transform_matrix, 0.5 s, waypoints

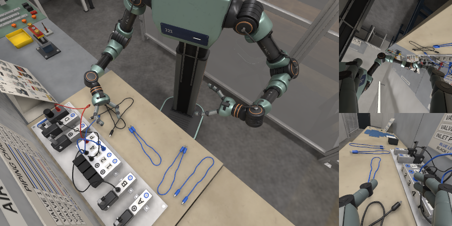R 527 -226 948, 57 74 -36, 82 -51 25, 73, tips 0 -45 146, 12 45 146, -12 45 146. L 302 187 1062, -23 -91 -35, 93 -10 -36, 126, tips 0 75 145, 12 -74 147, -12 -74 147. Base. Camera 833 212 1780, -48 -18 -86, -39 92 2
right matrix: -0.003 0.822 0.569 0.527 0.437 -0.511 0.740 -0.226 0.900 0.251 -0.358 0.948; gripper: 0.073; thumb: 0.000 -0.045 0.146; index: 0.012 0.045 0.146; middle: -0.012 0.045 0.146
left matrix: -0.296 0.927 -0.232 0.302 0.404 -0.098 -0.909 0.187 -0.865 -0.363 -0.346 1.062; gripper: 0.126; thumb: 0.000 0.075 0.145; index: 0.012 -0.074 0.147; middle: -0.012 -0.074 0.147
base: 0.000 0.000 0.000

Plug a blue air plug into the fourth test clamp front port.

right matrix: 0.430 0.819 0.381 0.511 0.671 -0.572 0.471 -0.241 0.603 0.053 -0.796 0.941; thumb: 0.000 -0.046 0.145
left matrix: -0.296 0.927 -0.232 0.302 0.404 -0.098 -0.910 0.188 -0.866 -0.363 -0.345 1.062
